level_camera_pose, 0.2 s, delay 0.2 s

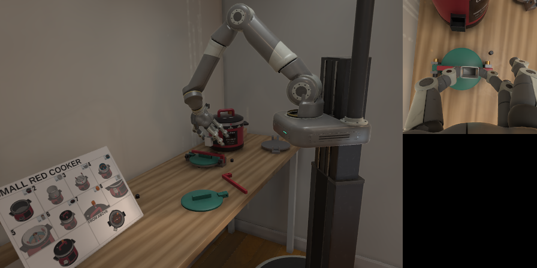R 16 452 1490, 25 88 40, 86 0 -52, 35, tips 0 -31 176, 30 95 176, 0 27 178, -30 95 177. Base. Camera 607, -1 28 96, 100 5 0
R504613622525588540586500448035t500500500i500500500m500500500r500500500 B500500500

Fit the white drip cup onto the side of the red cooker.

R509611646523588540586500450020t500508498m500488496
